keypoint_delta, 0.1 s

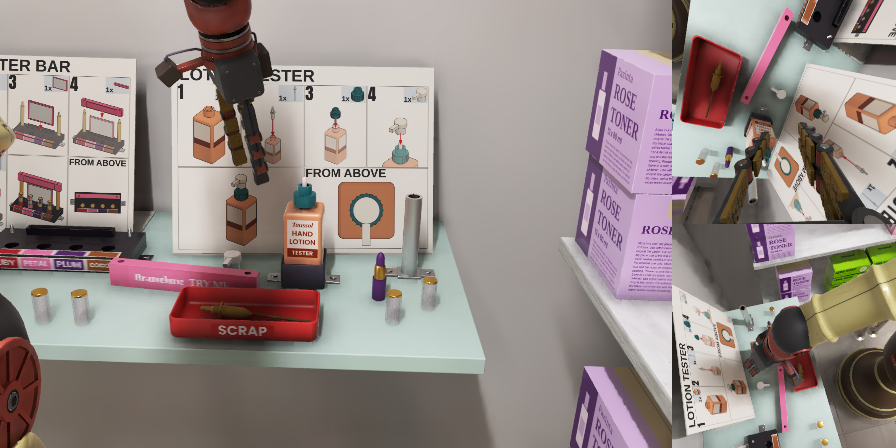R -110 300 956, 12 93 35, -41 -27 87, 46. Camera 487, 1 38 92, 100 -2 0

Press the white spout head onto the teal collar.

R477524492527487529485499501
